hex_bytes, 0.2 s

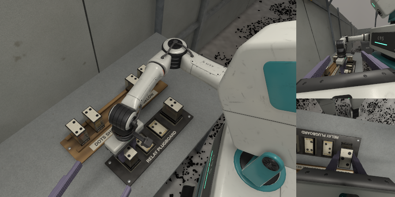R -58 796 323, 0 100 0, -66 0 -75, 44. L -99 556 160, 43 7 90, 90 -5 -43, 128. Base. Camera 878, 2 81 58, 100 -2 0

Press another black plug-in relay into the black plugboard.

80080180D80080080078D800800800800800800000800800800
